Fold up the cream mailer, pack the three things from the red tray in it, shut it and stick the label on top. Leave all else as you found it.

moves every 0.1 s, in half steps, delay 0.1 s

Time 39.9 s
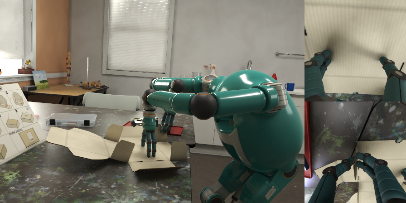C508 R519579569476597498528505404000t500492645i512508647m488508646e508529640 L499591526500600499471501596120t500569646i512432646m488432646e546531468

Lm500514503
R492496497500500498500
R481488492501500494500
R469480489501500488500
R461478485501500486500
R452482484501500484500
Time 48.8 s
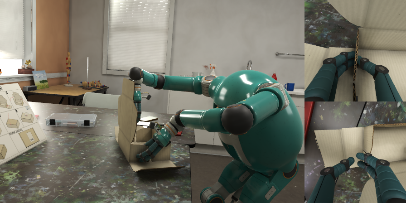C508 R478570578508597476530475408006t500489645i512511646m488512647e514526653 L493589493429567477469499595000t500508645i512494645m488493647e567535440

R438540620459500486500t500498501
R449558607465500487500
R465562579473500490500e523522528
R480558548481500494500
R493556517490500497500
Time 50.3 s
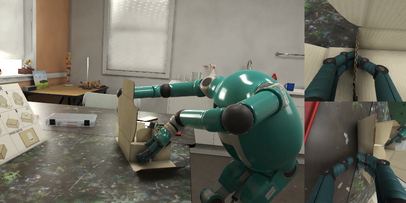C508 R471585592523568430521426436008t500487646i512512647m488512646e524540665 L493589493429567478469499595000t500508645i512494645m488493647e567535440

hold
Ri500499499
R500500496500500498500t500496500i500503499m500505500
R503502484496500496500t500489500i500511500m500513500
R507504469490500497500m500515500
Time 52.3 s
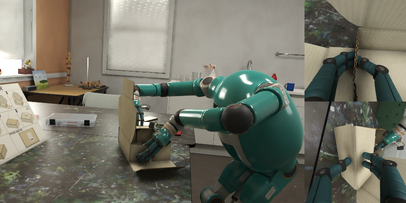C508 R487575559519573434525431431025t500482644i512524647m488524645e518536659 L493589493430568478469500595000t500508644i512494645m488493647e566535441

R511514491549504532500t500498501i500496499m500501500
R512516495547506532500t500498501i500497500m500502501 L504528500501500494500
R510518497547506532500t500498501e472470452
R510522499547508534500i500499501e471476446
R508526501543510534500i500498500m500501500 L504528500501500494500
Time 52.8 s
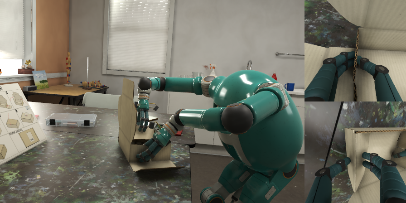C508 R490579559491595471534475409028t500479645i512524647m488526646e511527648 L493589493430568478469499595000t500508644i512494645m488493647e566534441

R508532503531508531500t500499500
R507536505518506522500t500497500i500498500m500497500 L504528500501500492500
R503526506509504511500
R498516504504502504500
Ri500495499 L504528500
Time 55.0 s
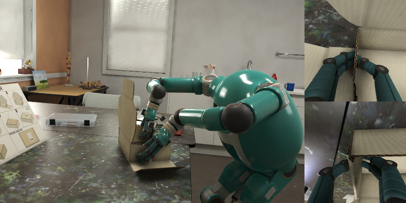C508 R491587560470595495530504405015t500490643i512523645m488521645e507529637 L493589493430568478469500595000t500507644i512494645m488493647e566534441

L504524500t500487493i500509496m500512494
L504518498t500496498i500503499m500504498
L504514498t500501500i500499500m500499500
L504506498t500502500i500498500m500498500
L506482497t500503500i500497500m500496500
L508452499502498496500t500503500i500496500m500495500
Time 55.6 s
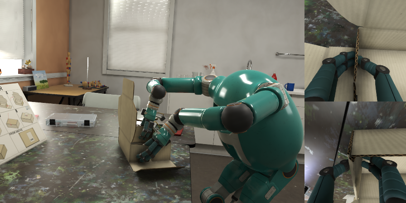C508 R491587560470595495530504405014t500491643i512523645m488521646e507529637 L494589493432570478470500595001t500511645i512492645m488492647e567533440

L514426503506498481500t500512500i500487501m500486500
L521420506511498463500t500512500i500487501
L519426510514500459500
L512440517519502466500
L490452543529504487500t500502501e494478505
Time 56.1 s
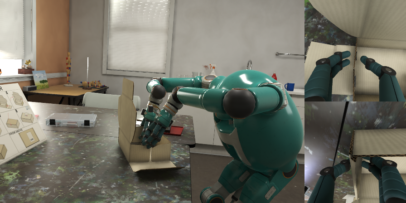C508 R491587560470595495530504405013t500491643i512523646m488521646e507529637 L499570495451586485469499595027t500523645i512479646m488478647e566519440

L466462569541506508500e494502505
L455470582548506520500i500499500e494520505
R500506500t500514493i500485495m500484494 L451472585548506524500
L451474585548506524500
L451474585548508526500
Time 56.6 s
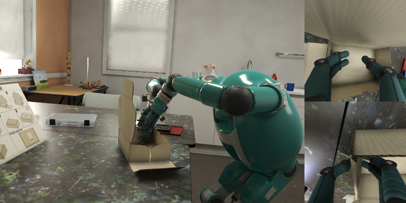C508 R491587559470595495530504405013t500492643i512523646m488521646e507530637 L489561515442579521477460589030t500524646i512477646m488477647e564524442

L449476585546508526500
L450480589546506524500
L448492595538504521500e468558547
L447508599527504516500e458552564
L448524597515502509500e453544577
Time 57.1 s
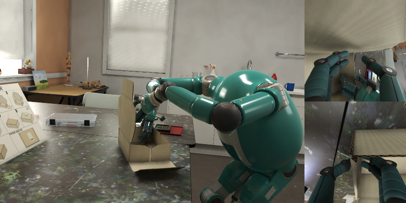C508 R491587559470595495530504405013t500492643i512523646m488521646e507529637 L475555540431552550493426567030t500524646i512477646m488477647e556538452

L456536588
R500508500 L469536559
R500512500t500514494i500484495m500483494 L485538529i500499501
R500514500502500498500 L493538509
R500516498 L496536500i500497502
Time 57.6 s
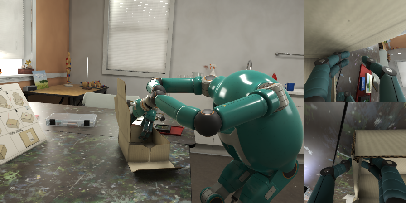C508 R491587559470595495530504405011t500492642i512521645m488519645e507530637 L467564557430548553495423564029t500524646i512480645m488477647e550546465

R500516498502500498500 L498532496i500495502
R500518496502500498500 L499534494i500494502
R500518496502500498500t500515493i500490496m500487495 L499538492i500492502m500492501
R500518496502500498500 L499540494i500491502m500488502
R500518496502500498500i500494498m500491497 L498540496i500490503m500483504
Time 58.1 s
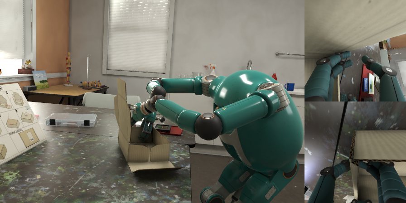C508 R491588559470595497529506405005t500493642i512515644m488514644e507531636 L467567556429547553496423564021t500524646i512482645m488489643e551548465

Li500489503m500480505
Li500488503m500477505
Li500495501m500473506
Li500502499m500469506
Li500504499m500467506
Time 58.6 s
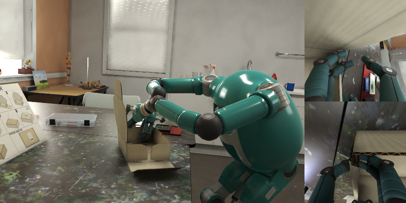C508 R491589559469595497529507405004t500493642i512515643m488513644e507531635 L467567556430548552496424564025t500524646i512473648m488491643e551548465

L498534498m500465505
Lm500463504
Lm500462503
L498536496m500461503
R499516494 L498536496m500460502
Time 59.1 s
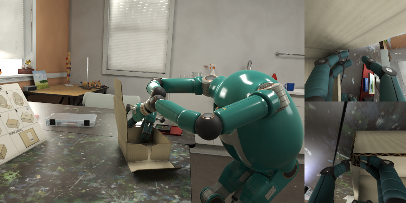C508 R491589559469595497529507405004t500493642i512515644m488514644e507531635 L467567557430548553496423564026t500524646i512476647m488485645e551548465

Lm500460502
R500518496 Lm500460501
Lm500461501
Lm500460500
hold
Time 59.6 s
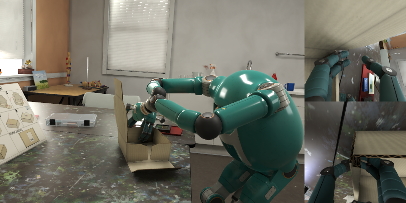C508 R491589559469595497529506405004t500493642i512515644m488514644e507531635 L467566557430547553496423564029t500524646i512476647m488480647e551548465

Lm500460499
Lm500460499
L499544490m500460499
L499546490m500460499
R499518494 L499548490
hold
R500520496t500515492i500493498 L499550490m500459499
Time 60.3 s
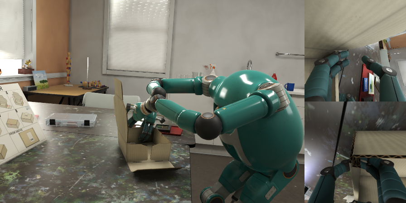C508 R491589559469595497529507405004t500493642i512515644m488513644e507531635 L467566557429547553497423564029t500524646i512476647m488479647e551548465

Lm500459498
hold
hold
L497522492t500494500i500506500m500485503
L497496492t500496499i500503499m500494501e499488494
L497470492t500493498i500506498m500502499
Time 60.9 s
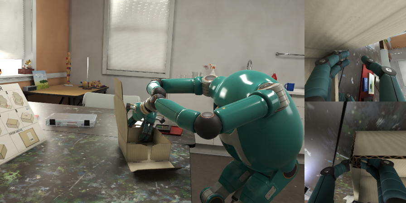C508 R491589559469595496529506405004t500493642i512515644m488514644e507531635 L467566557430549552495424565025t500521646i512480647m488477647e550546465

L497450494t500488495i500510496m500513496
L504452496t500482493i500515495m500519494
L512468481t500485494m500515495
L537474444t500503504i500499503m500500503
L560474408500502496500t500510506i500493504m500493504e554472409
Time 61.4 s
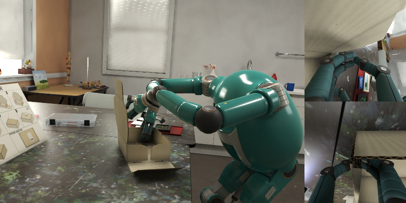C508 R491589559470595496529506405004t500493642i512515644m488514643e507531635 L471555551430548553495423564000t500505640i512492643m488492643e552541459

L568486385495504488500t500502502i500499501m500499501e571456395
L564504380492506481500t500503502i500499501m500499501
L559520376490508475500t500497499i500502499m500503499
L557530374488510473500t500494498i500505499m500505499
L555532375487510471500t500502501i500499501m500499501
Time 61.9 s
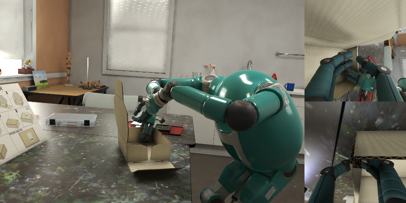C508 R491589559470595497529506405004t500493642i512515644m488514643e507531635 L488556519442563552486430570002t500509644i512490645m488490645e573530435

L555532375487510471500
L555532375487510469500
L555534377487510469500
L555534377487510471500
L555532377487510471500e551476481
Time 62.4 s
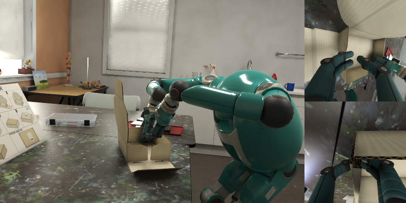C508 R491589559470595497529506405004t500493642i512515644m488514643e507531635 L504565486466581548476443579007t500513645i512488646m488488646e591524425

L553534377487510471500
L551538379490510475500
L546556387501506484500
L537570400511504493500
L524566432514502501500
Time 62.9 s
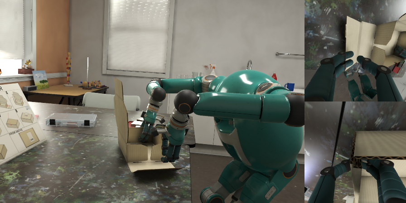C508 R491589559469595497529506405004t500493642i512515644m488514643e507531635 L518578456484586548473449582007t500513645i512488646m488488647e602523422

L511552463510500503500
L501548490506500503500
L497546506506500503500
L493530517506500501500
L490508523508500501500
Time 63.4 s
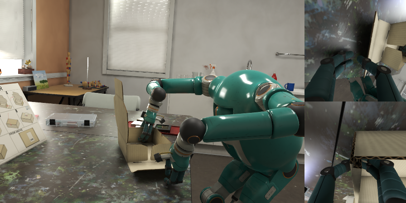C508 R491589559470595497529506405004t500493642i512515644m488514643e507531635 L519589453482581555474442577007t500513645i512488646m488488647e603529422

L488490527514500505500
L487482531521500506500
L487484533523500508500
L487490533521500506500t500502501
L492496523512500505500
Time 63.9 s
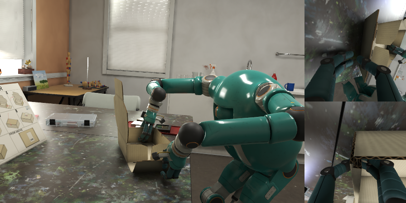C508 R491589559469595497529506405004t500493642i512515644m488514643e507531635 L516585461478570568478428566007t500512645i512488646m488488647e603533422

L497500508504500502500
hold
hold
L493502515506500501500t500510500i500492500m500492500e494500501
L487504529510500503500t500515499i500489500m500489500
L485502537512500503500t500516499
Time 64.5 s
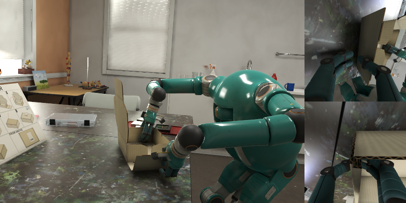C508 R491589559469595497529506405004t500493642i512515643m488514643e507531635 L515585465477566572479425562015t500517646i512485646m488485647e602534422

L485496537512500505500t500512499
L485490537514500505500
L485482539514500505500t500506501
L484474544514500505500t500504502
L482468548514498505500t500502502
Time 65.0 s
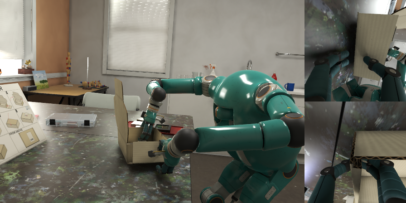C508 R491589559469595497529506405004t500493642i512515644m488514643e507531635 L512582474474555579483417553034t500529644i512477646m488477647e600537423

L480468550510498503500t500501502
L481472552t500499501
L479480554496500498500t500498501
L481490556490500495500t500497501
L483500554477500492500t500496500
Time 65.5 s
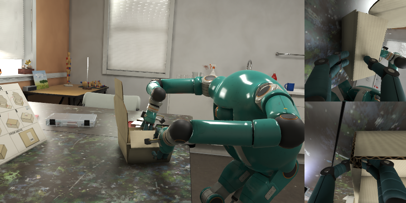C508 R491589559469595497529506405004t500493642i512515644m488514643e507531635 L507574488473552581484415550034t500529646i512477646m488477647e595537425

L488508547465500491500t500496500
L495510533453500492500t500495499
L500514520447498493500t500494499
L505516516443498495500t500494499
L509518513443496495500e454454522
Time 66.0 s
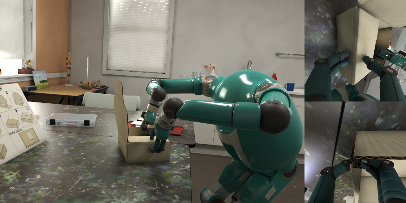C508 R491589559469595497529506405004t500493642i512515644m488514643e506531635 L506576497476580555478440577031t500525646i512477646m488476646e583526428

L509520511444494497500
L509522509444492499500t500497499
L513528507444492501500m500501500
L516530505448490507500
L518532502461492514500t500499500
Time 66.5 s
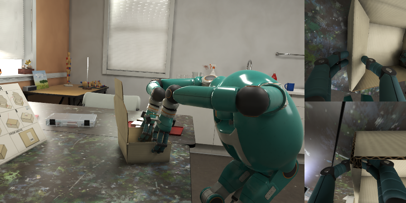C508 R491589559470595497529506405004t500493642i512515644m488514643e507531635 L508581499473596508472485595028t500523645i512477646m488477647e569519437

L518530502476494518500
L510520501487498511500
Lt500499500
L502506496
hold
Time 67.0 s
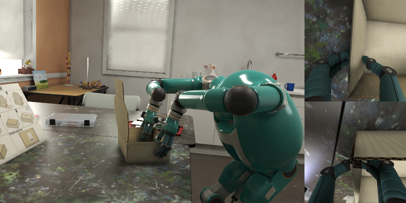C508 R491589559470595497529506405004t500493642i512515644m488514643e507531635 L511584499463593492470497595030t500524646i512477646m488477647e567520439

R502516500t500511495i500495498m500493498 Li500504500m500504500
R500510500500500496500t500504498i500498499m500498499 Lt500499500i500505500m500505500
R500504500496498496500t500499500i500501500m500501500 L500508496m500505500
R500498500496498496500t500498500i500502500m500502500 L500508496498498498500i500505500m500502500
R500492500496498496500t500497500i500503500m500503500 L502510496496498498500i500505500m500499500
R498486500494498497500t500497500i500504500m500504500 L502510496t500494498i500503499m500504499
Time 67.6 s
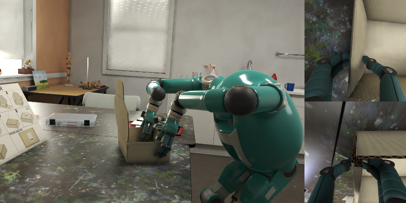C508 R491589559471596494530503405009t500491642i512517644m488516644e507531637 L511585499463592491469497595027t500525646i512482647m488481647e567520439

R498478500494498497500t500489502i500506502m500506502 L500510498496498496500t500485495i500508496m500511496
R498450500494498497500t500488502e503470512 L500512498496498496500t500477491i500515494m500517494
R498422500t500490502i500502502m500503502e501454510 L500512498496498496500t500477490i500516493m500517493
R500412498496500498500m500502501e501454506 L502512500496498496500t500479491i500516494m500517494
R501422488491500495500t500497501i500500501m500501501e500466504 L500512502496498496500
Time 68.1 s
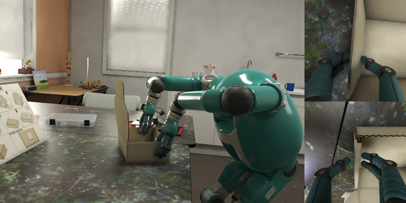C508 R491576559473596488532497405027t500478644i512523646m488522646e508523640 L510586499464592486468502595016t500519644i512486644m488485645e565521441

R496440458475498488500 L500512502t500481492
R497462424458496480500 Li500513496
R498474406452496476500 L502510500500500498500
R497478404450496474500
R497480404450498474500
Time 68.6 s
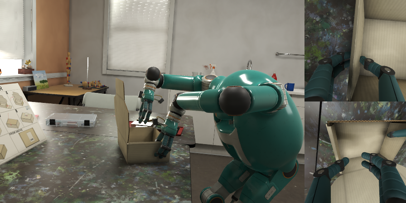C508 R491562541488590459531464412029t500476645i512523646m488523646e507526638 L511586499465592484467504594013t500517644i512487644m488487644e564521442

R497480404450498476500 L500508502
R499482402448496477500
R499484400450496476500e498558458
R504496391458498480500e499556442
R510508385467498485500e501552424
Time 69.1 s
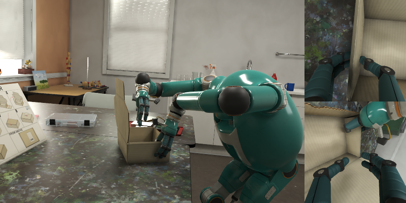C508 R491557514507563423520423439029t500476645i512523647m488523646e506541626 L510586499465592483467504594013t500517644i512487644m488487644e563521442

R516524386481498492500
R517534398492500499500
R514538430 L502512500
R507538465 L500514500
R501536490 L500516502500500496500
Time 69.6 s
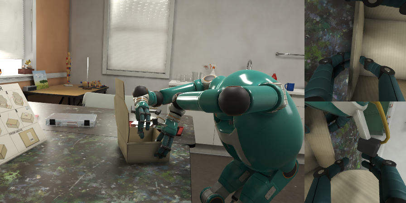C508 R494564489511552415516415450029t500476645i512523647m488523646e507548609 L511587499465592484467504594012t500517643i512488644m488487644e563521442

R500536500 L500518502
R498530504 L500518502
R498532504 L500518502500500498500t500487494
R498534502t500493502 L500518504t500490495i500513495m500513495
R498536502t500489504 L500518504t500491496
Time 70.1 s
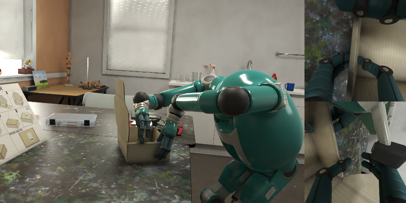C508 R494569489510552415517415450020t500486642i512523647m488523646e508551609 L510588498465592481466506594005t500511641i512488644m488488644e563522443

Rt500485505 L501516506502500496500
Rt500481505 Lt500493497
Rt500477506 L501514506
Rt500475506
Rt500473506
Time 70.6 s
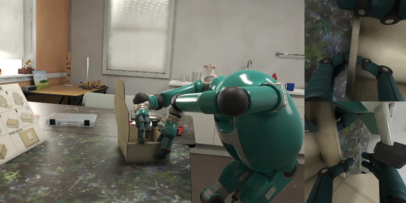C508 R494569489510552415517415450019t500487642i512523647m488523646e508551609 L510588498466592481466507594004t500510641i512489644m488488644e562522443

Rt500472505
Rt500472505
Rt500472504
Rt500472503
R498538500t500472503 L501514506
